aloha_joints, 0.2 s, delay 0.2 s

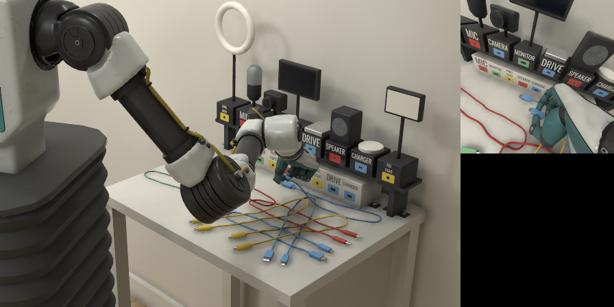R joints -4 39 96 29 -50 46, 463 -439 48, 18 29 -94, 85 -52 0, 1, tips 18 34 106, 18 57 108, 6 43 63, -9 41 57, -22 41 51. Torso joints 422. Base. Camera -1067 -713 809, 88 24 -41, 26 -96 1
[-0.066, 0.683, 1.679, 0.513, -0.874, 0.797, 0.01, 0.018, 0.034, 0.106, 0.018, 0.057, 0.108, 0.006, 0.043, 0.063, -0.009, 0.041, 0.057, -0.022, 0.041, 0.051, 0.422, 0.000, 0.000, 0.000]

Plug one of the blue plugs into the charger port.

[-0.155, 0.727, 1.783, 0.299, -0.944, 1.232, 0.00, 0.019, 0.045, 0.100, 0.022, 0.045, 0.101, 0.006, 0.044, 0.063, -0.010, 0.042, 0.056, -0.021, 0.041, 0.051, 0.422, 0.000, 0.000, 0.000]
